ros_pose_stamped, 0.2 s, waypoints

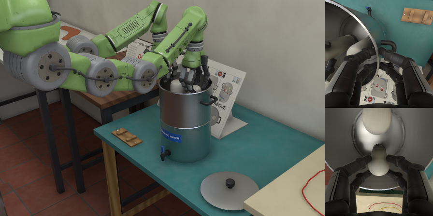R 657 -17 291, 0 0 -100, 97 24 0, 27, tips 19 -21 146, 18 22 146, -18 24 146, -18 -24 147. L 622 119 289, 4 -17 -99, -24 95 -17, 0, tips 18 5 145, 18 -6 146, -18 -6 146, -18 5 145. Base. Camera -88 -1033 886, 45 76 -47, 85 -53 -3
right_pose: {position: {x: 0.6571, y: -0.0168, z: 0.2908}, orientation: {x: -0.617, y: -0.787, z: 0.001, w: 0.000}}
right_gripper: {position: 0.0274}
right_thumb: {thumb_x: 0.0192, thumb_y: -0.0210, thumb_z: 0.1460}
right_index: {index_x: 0.0184, index_y: 0.0224, index_z: 0.1462}
right_middle: {middle_x: -0.0184, middle_y: 0.0240, middle_z: 0.1464}
right_ring: {ring_x: -0.0184, ring_y: -0.0237, ring_z: 0.1467}
left_pose: {position: {x: 0.6219, y: 0.1192, z: 0.2892}, orientation: {x: -0.123, y: 0.989, z: -0.086, w: 0.008}}
left_gripper: {position: 0.0000}
left_thumb: {thumb_x: 0.0184, thumb_y: 0.0051, thumb_z: 0.1450}
left_index: {index_x: 0.0184, index_y: -0.0060, index_z: 0.1459}
left_middle: {middle_x: -0.0184, middle_y: -0.0057, middle_z: 0.1461}
left_ring: {ring_x: -0.0184, ring_y: 0.0054, ring_z: 0.1455}
base: {forward: 0.0000, left: 0.0000, turn_left: 0.000}

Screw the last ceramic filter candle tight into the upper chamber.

right_pose: {position: {x: 0.6571, y: -0.0170, z: 0.2966}, orientation: {x: -0.501, y: -0.865, z: -0.002, w: -0.001}}
right_gripper: {position: 0.0308}
right_thumb: {thumb_x: 0.0192, thumb_y: -0.0236, thumb_z: 0.1460}
right_index: {index_x: 0.0184, index_y: 0.0247, index_z: 0.1461}
right_middle: {middle_x: -0.0184, middle_y: 0.0253, middle_z: 0.1463}
right_ring: {ring_x: -0.0184, ring_y: -0.0258, ring_z: 0.1467}
left_pose: {position: {x: 0.6214, y: 0.1189, z: 0.2907}, orientation: {x: -0.123, y: 0.989, z: -0.087, w: 0.007}}
left_thumb: {thumb_x: 0.0183, thumb_y: -0.0242, thumb_z: 0.1240}
left_index: {index_x: 0.0184, index_y: 0.0387, index_z: 0.1070}
left_middle: {middle_x: -0.0174, middle_y: 0.0393, middle_z: 0.1061}
left_ring: {ring_x: -0.0174, ring_y: -0.0366, ring_z: 0.1115}
base: {forward: -0.0001, left: -0.0002, turn_left: 0.000}
